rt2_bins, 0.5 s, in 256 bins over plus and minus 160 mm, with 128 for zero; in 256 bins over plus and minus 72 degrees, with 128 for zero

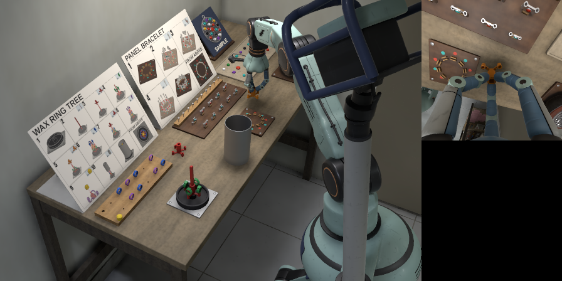R 403 -511 86, 1 -1 -100, -26 -97 1, 11, tips 0 -14 146, 12 7 146, -12 7 146. Base. Camera -63 1022 1186, 29 -70 -65, -92 -39 1

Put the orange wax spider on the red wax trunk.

0 128 213 176 128 128 121 255 128 128 128 128 128 128 128 128 128 128 128 128
